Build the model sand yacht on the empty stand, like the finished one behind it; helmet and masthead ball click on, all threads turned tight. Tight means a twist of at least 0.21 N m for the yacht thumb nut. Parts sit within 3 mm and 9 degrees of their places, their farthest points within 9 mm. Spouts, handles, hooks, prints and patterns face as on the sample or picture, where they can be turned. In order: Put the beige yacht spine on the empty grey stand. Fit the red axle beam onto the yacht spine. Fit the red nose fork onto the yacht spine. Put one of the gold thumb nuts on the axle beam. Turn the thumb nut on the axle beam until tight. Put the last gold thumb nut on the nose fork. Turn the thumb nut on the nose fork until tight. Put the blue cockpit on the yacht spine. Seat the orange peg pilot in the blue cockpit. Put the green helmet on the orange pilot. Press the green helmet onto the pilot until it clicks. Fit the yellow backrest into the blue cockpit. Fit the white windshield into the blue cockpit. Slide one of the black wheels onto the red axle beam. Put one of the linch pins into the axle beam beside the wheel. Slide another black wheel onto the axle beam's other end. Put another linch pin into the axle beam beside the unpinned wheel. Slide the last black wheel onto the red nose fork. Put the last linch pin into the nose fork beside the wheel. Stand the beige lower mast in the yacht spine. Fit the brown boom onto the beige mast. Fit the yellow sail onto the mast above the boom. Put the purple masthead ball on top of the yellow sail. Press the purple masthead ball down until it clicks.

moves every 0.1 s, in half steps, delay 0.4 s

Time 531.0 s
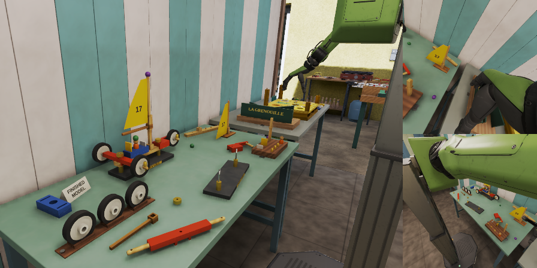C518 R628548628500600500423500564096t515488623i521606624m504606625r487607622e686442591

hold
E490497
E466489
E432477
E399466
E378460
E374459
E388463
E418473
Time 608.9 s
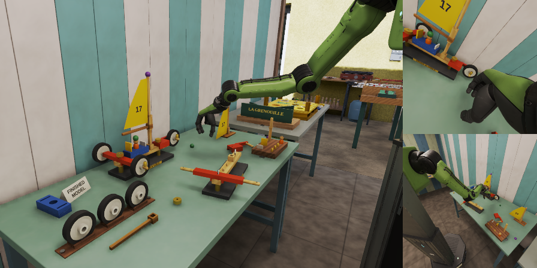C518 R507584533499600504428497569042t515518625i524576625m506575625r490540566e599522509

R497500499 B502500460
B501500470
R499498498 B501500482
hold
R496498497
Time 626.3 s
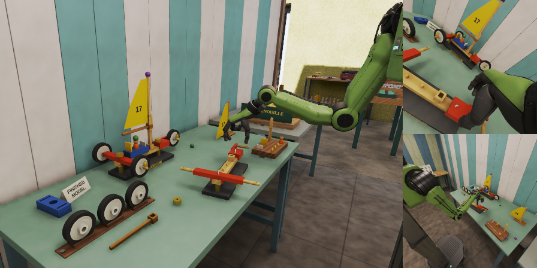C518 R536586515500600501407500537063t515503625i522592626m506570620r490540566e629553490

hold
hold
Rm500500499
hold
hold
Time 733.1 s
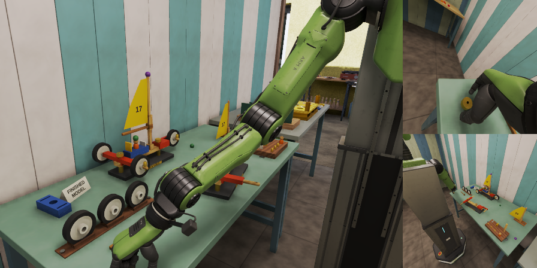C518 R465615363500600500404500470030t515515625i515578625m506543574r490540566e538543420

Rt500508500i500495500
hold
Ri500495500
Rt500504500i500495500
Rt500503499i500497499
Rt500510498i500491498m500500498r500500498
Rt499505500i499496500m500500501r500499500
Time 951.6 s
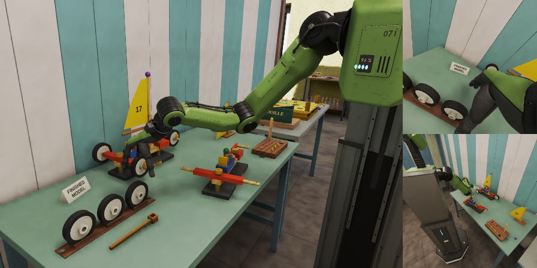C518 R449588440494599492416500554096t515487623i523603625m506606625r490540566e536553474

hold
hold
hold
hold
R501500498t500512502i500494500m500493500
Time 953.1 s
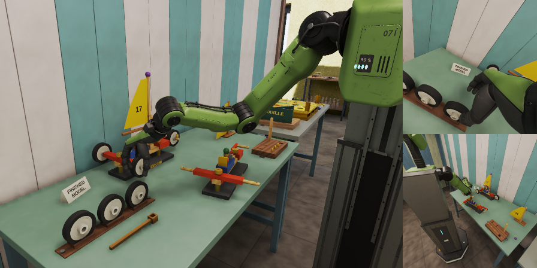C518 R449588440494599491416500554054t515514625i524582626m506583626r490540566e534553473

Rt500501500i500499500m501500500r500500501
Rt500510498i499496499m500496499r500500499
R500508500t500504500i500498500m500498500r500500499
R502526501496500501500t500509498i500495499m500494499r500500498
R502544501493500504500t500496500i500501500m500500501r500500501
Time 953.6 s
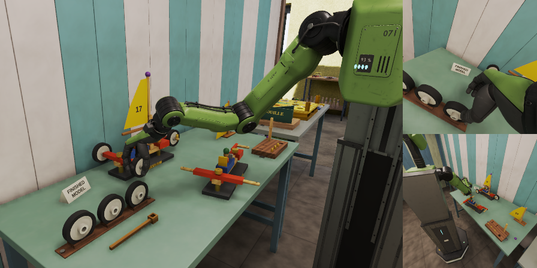C518 R450588440494599491416500554042t515518625i524574626m506575625r490540566e534553473

R504554501490500505500t500496500r500500501
R503554503490500505500i500503501
R503542503492500506500t500498501m500501500
R501524502494500505500
R502510501
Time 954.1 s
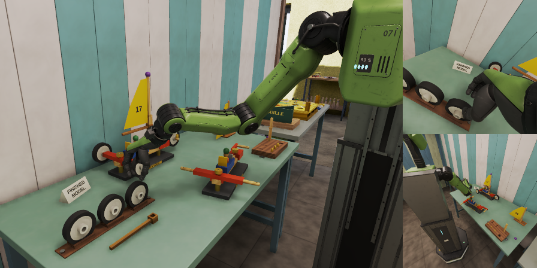C518 R450594440492599488416500554033t515524623i523572625m506572625r490540566e536554473

hold
R500500500
hold
Rt500506500i500494500m500494500
hold
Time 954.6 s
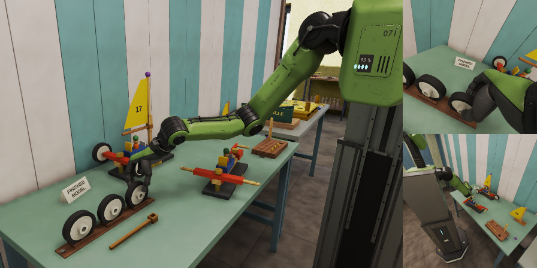C518 R450602440489598483416500554039t515520625i523574626m506574626r490540566e540556475

R498498499t500506500i500494500m500494500
Rt500502500m500498500
Rt500506499i500496499m500497499r500500499
Rt500503500i500497500m500498500r500499500
Rt500506498i500496499m500496499r500500499
Rt500499500i500501500m501500500r500500501
Rt500505499i500498499m500498499r500500499
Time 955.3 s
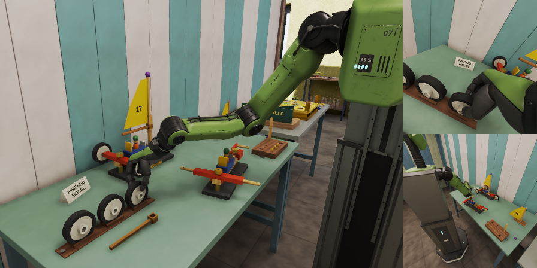C518 R450602440489598483416500554026t515526625i523567626m506567626r490540566e540555475

Rt500500501i500498501m500497501r500500501
Rt500502501m500496501
Rt500502501i500497501m500496501
Rt500504500i500494500m500494500
Rt500505500i500493500m500494500
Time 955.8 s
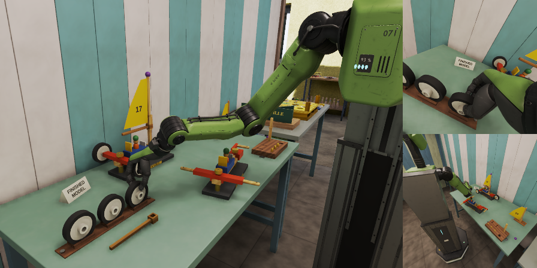C518 R450602440489598483416500554016t515532624i524563625m507564625r490540566e540555475

Rt500501499m500499499
Rt500509497i499496498m499496498r500500499
Rt501518494i498494497m499493496r500500497
Rt502523492i498492496m499490496
Rt503521492i498491496m500491495r500500497
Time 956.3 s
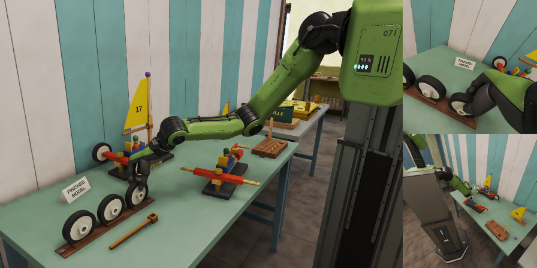C518 R450602440489598483416500554010t515533625i524558627m507558627r490540566e540555475

Ri499489496m500490495r500500497
Rt502519493r500500497
Rr500500497
hold
R500494500i497490496r500501497
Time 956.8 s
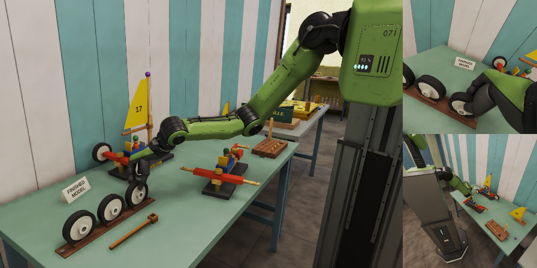C518 R450602440489598483416500554007t515536624i523558626m507558626r490540563e540555475

R501486498502500499500
R501480498505500497500
R499478498505500497500t502519493r500501498
R499476498505500497500
R499476498
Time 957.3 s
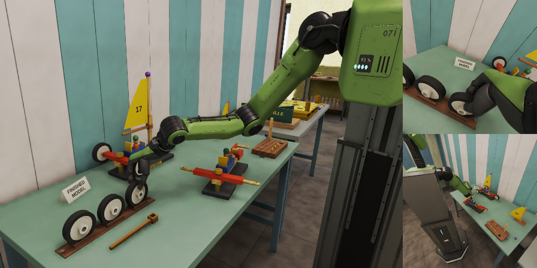C518 R450601440489598483416500554007t515536624i524558626m507558625r490541558e540555475

R499476498505500497500r500501499
R502474494
R506472487504494499500
R513474479506486500500
R517476472507480498500
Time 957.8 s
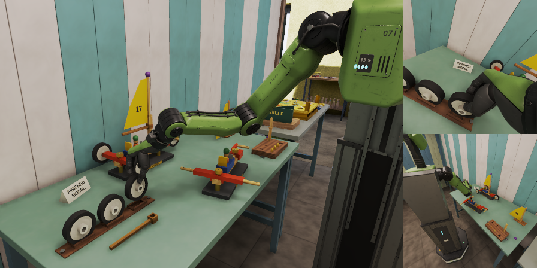C518 R449595440491599487416500554007t515536624i523558625m507558625r490542556e538554474

R520482468507478498500
R517486472506478500500
R515492479504484499500
R508496486502490499500
R504498493
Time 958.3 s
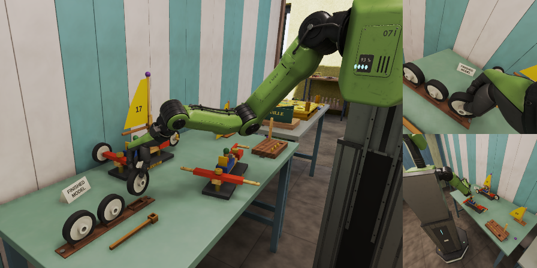C518 R452589437494599491411499546007t515536624i523558625m507558625r490543555e537554473

hold
hold
hold
B499500496
B496500483
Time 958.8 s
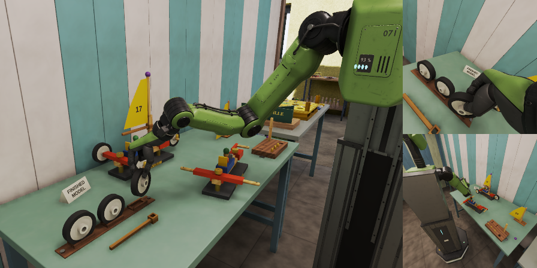C518 R455587432495600494406498535007t515536624i523558625m507558625r490543555e538556472

B492500465
R503500505499500502500 B488500450
B486501442
R504498503 B486501439
B487501444
B489500452
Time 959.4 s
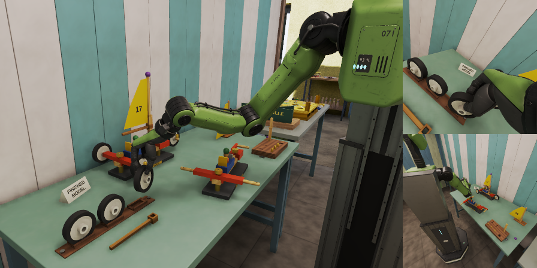C518 R456587442495600494408498540007t515536624i523558625m507558625r490543555e542555477

R498500498 B493500465
R498500498 B497500480
hold
R498500496
hold
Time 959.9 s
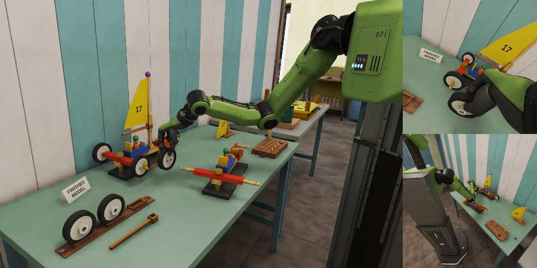C518 R470587480493600495419497558007t515536624i523558625m507558625r490543555e561556497

hold
hold
hold
hold
R500506494502494500500
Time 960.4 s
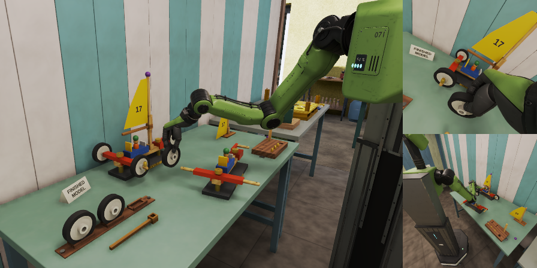C518 R472587485493600495420497561007t515536624i523558625m507558625r490543555e564556499

R500512490502488500500
R502520484504484498500
R502524478504478498500
R506526474504476500500
R510522474504478500500
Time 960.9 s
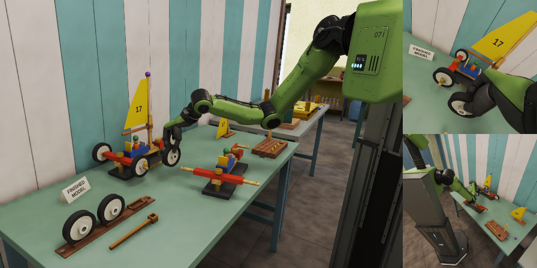C518 R472588485493600496420497560007t515536624i523558625m507558625r490543555e564556499

R512514478504484500500
R514510482502488500500
R510506490
R504502496
hold
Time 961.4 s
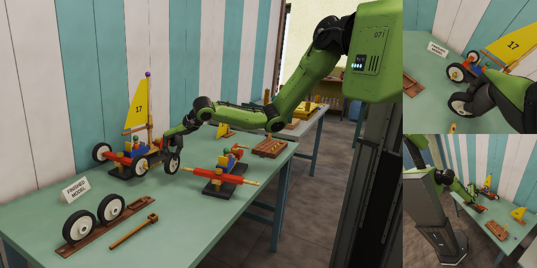C518 R473594480494600498410496544007t515536624i523558625m507558625r490543555e567558496

hold
Rt503519493m498489495
hold
R500498498
hold
R500500498
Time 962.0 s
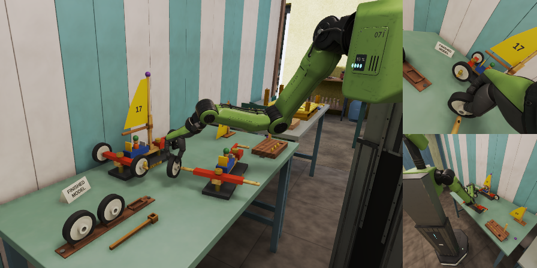C518 R475595478495600499408495539007t515536624i523558625m507558625r490543555e569559496

hold
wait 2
R504498496502496498500
R508498494504492498500
R510498494504492498500
R512500496
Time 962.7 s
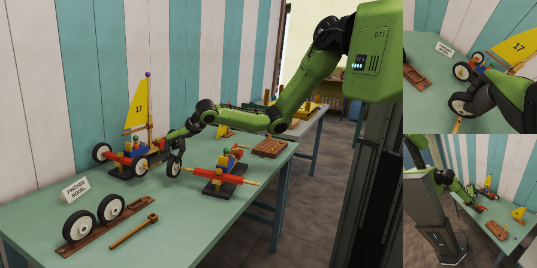C518 R475595478495600499408496539007t516536624i523558626m506557625r490543555e569559496

R512500496500498500500
R510500496
R510498496
R510500496498500500500
R510500496
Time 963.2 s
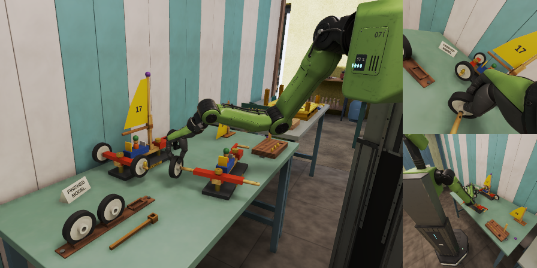C518 R477595477496600501406496535007t516536624i523558626m506557625r490543555e570560496

R510500496
R510500496498500500500
R510500496t501519493m500490495
R510498496498500502500
R510498496
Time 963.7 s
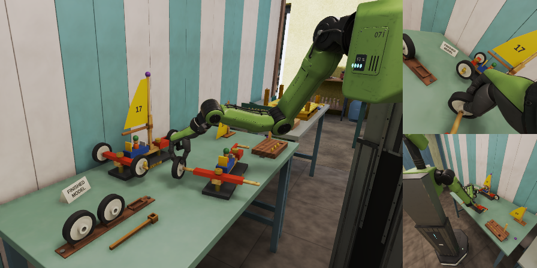C518 R480595476495600500406496534007t516536624i523558626m506557625r490543555e573560496

R510500496498500500500
R510500496
R512500496498500500500
R510500496
R510500496
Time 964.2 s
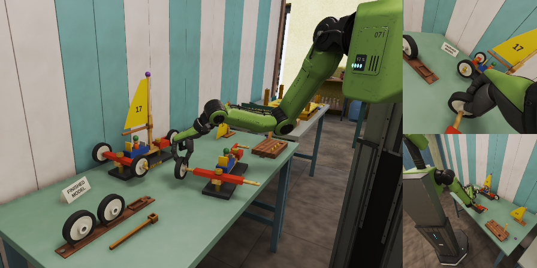C518 R482595475495600499406495534007t515536624i523558625m506557625r490543555e575561497

R510500496498500500500
R510500496
R510498496498500502500
R510498496
R510500496498500500500
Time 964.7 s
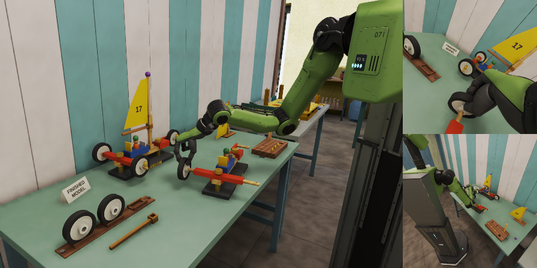C518 R485595474495600497406496535007t515536624i523558625m506557625r490543555e577561498

R510500496498500500500
R512500496
R512500496
R510500496498500500500
R508500496
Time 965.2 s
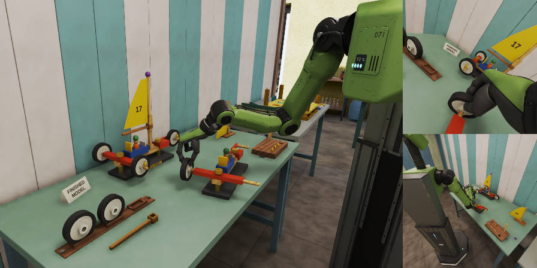C518 R488595473494600496406496535007t515536624i523558625m506557625r490543555e580561499

hold
hold
Rt501518494m499491496
Rt500509497i499495498m500495498
Rt501500500i500501500m501500500
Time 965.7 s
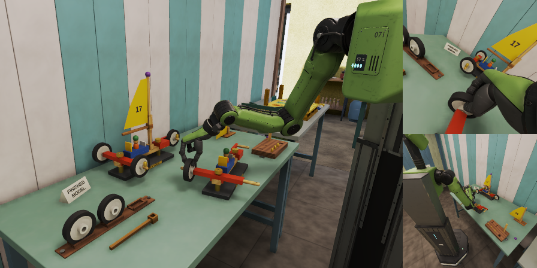C518 R490595472493600495406496535007t515536624i523558625m506557625r490543555e582562499

Rt500499500i500502500m500502500
Rt500498500i500503500m500503500
Rt500497500i500503500m499504500
Rt500491500i500508500m500508500r500499503
Rt500490500i500509500m500510500r500499505
Rr500499505
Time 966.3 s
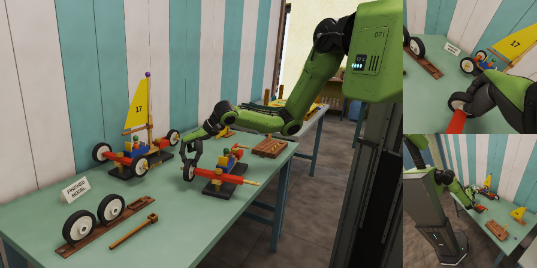C518 R490595472494600495406496535010t516534624i523560626m507559626r490543555e582562499

Rr500499506
Rr500499505
Rr500499504
hold
Rr500500501
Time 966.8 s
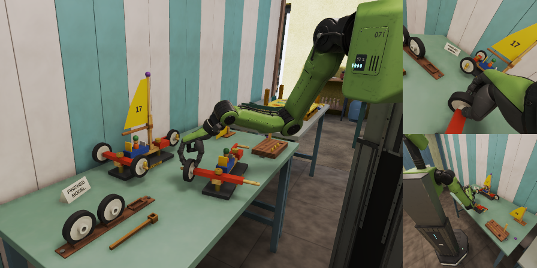C518 R490595472493600495406496535030t515524624i523569626m507570626r490542560e582562499

Rr500500501
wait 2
R500480500500502500500
R502460500502504500500
R506440504502508500500
R514430510504510500500
R530438524506514500500
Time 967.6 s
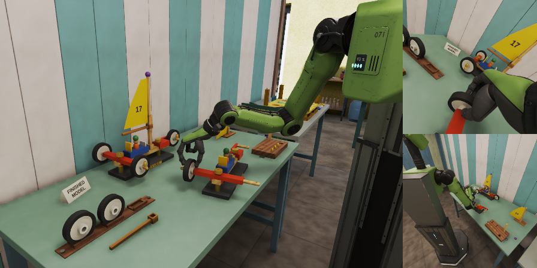C518 R490595472494600495406496535033t515523624i523570626m507571626r490540566e582562499

R544458534506516498500
R544476532506514496500
R534486524506508496500
R518492512504504498500
hold
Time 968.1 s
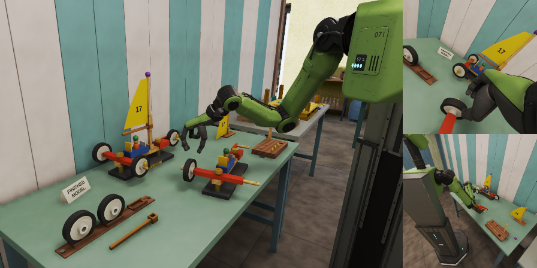C518 R493581474493600498409494542033t515523624i523570626m507571626r490540566e579559503

hold
hold
Rt499499500i500502500m500499499
Rt499492502i499511502m499491495
Rt500480502i496523502m498478478
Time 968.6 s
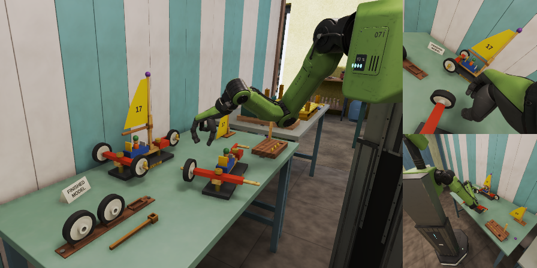C518 R501577480495600502413494548033t515523624i523570626m507571626r490540566e581556509

Rt500471499i494528499m499474459
Rt500474497i494523496m502483460
Rt500483497i495513496
Rm500499491
Rm500500495
Rm500501496
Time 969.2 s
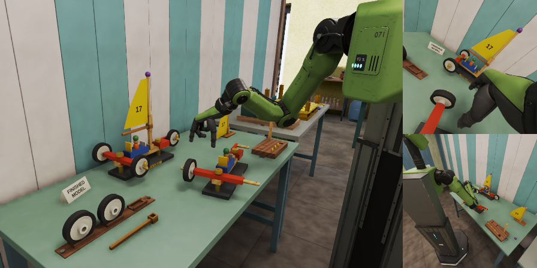C518 R501577480495600502413494548056t515499626i519597627m506545593r490540566e581556509

hold
hold
hold
hold
hold
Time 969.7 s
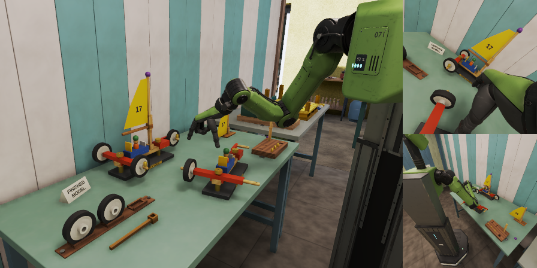C518 R501577480495600502413494548072t515488623i515606624m506543575r490540566e581556509

B500500495
B500500486
R500500500 B500500473
B500500461
R502500502 B500500451
B500500442
B500500435
B500500428
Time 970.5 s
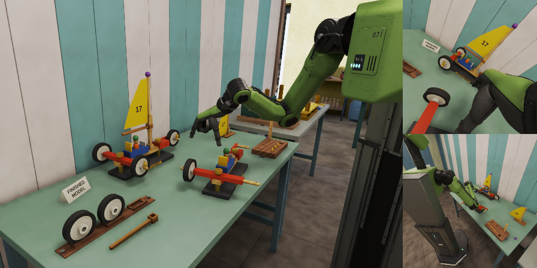C518 R503577486495600503415494553072t515488623i515606624m506544574r490540566e584556511

R500500502 B500500423
R501500502500502500500 B500500421
B500500419
B500500419
B500500422
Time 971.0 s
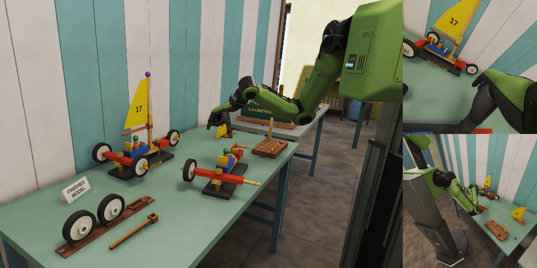C518 R520577514496600504430494571072t515488623i515606624m506544574r490540566e602556519

B500500427
B500500432
B500500439
B500500448
R499500498 B500500458
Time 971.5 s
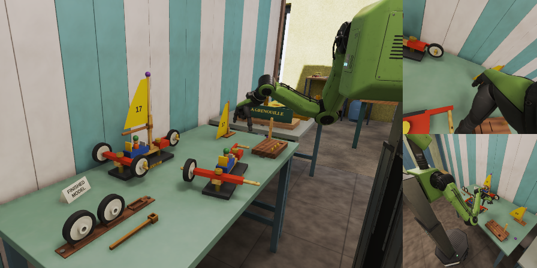C518 R545577540497600505452494587072t515488623i515606624m506544574r490540566e628556524

B500500468
B500500479
B500500491
R497498500500498500500
hold
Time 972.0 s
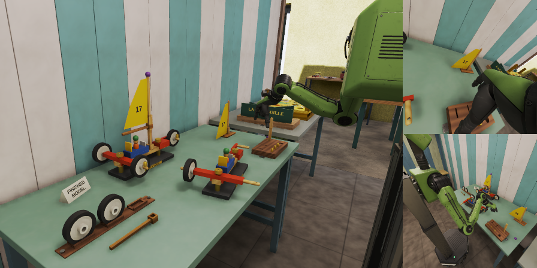C518 R570577556498600505471494596072t515488623i515606624m506544574r490540566e648556522

hold
hold
hold
hold
hold
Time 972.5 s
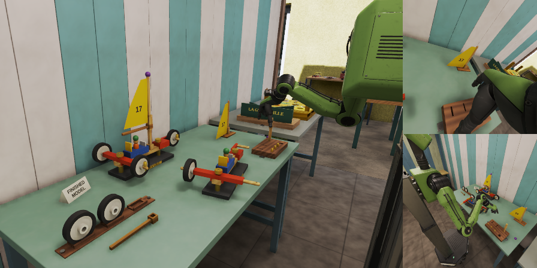C518 R574577558498600505474494596072t515488623i515606624m506544574r490540566e651556521

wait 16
R508514497t500505501i500495501
R522532494499500499500t500515502i500485502
R535550492497500497500t500516501i500483501
R542564490497500497500t500513500i500487500
R542570490496500499500t500510500i500488500
R537568491496498499500t500514500i500487500
R524554492496496499500t500514500i500487500
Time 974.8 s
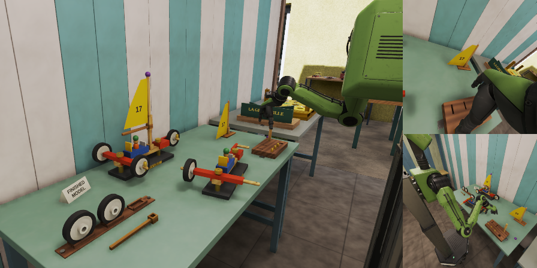C518 R576580557498600505474495596063t515494624i515599625m506544574r490540566e654556520

R513540495t500511500i500488500
R504522498497498500500t500509500i500495500
Rt500501500i500496500
R499500499500500500500t500503500
Rt500502499i500496499
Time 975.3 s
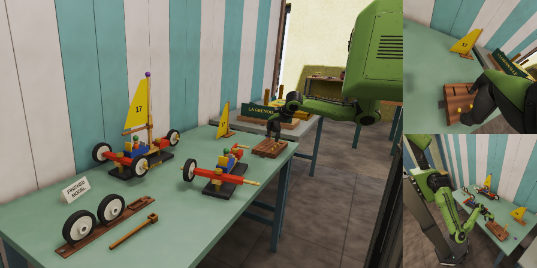C518 R586597555500600501472499596029t515516625i515576625m506543574r490540566e666554516

R500500500t500503500i500499500
R500510500500496500500t501506499i501494499r500500499
R500522500500490500500t500499500i500501500r500499500
R501536499500486500500t500499500r500500501
R500542500500484500500i499503501r500500501
R500540500500486500500
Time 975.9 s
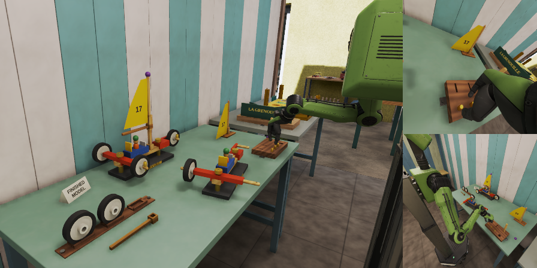C518 R586599555500600500472500596017t515524624i515568625m506543574r490540566e667554515

R500530500500490500500
R500516500
hold
hold
hold
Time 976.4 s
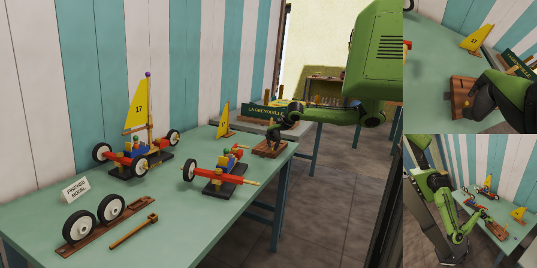C518 R586608555500600500461500592017t515525624i515570626m506543574r490540567e668555512

Rt500505500i500494500
R501500501
Ri500494499
Rt500504500
Ri501495499r500500499
Rt500501500i500499500
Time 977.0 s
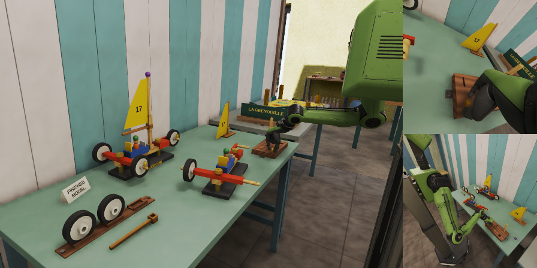C518 R586610555500600500459500591014t515527624i515567626m506543574r490540567e668555511

Rt500502500i500498500
Rt500506498i500494498m500500498r500500498
Rt500504500i500497500m500500501r500500501
Rt500501501i500500501m500500501r500500501
Rt500502500i500499500m500500501r500500501
Rt501506498i501494498m500500497r500500497
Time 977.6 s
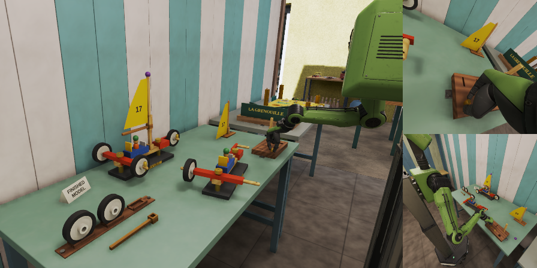C518 R587610555500600500459500591006t515531624i516561625m506543574r490540566e668555511

Rt501508497i501492497
Rt501509497i502491497m500500497r500500497
Rm500500497r500500497
Rm500500497r500500497
Rm500500497r500500497
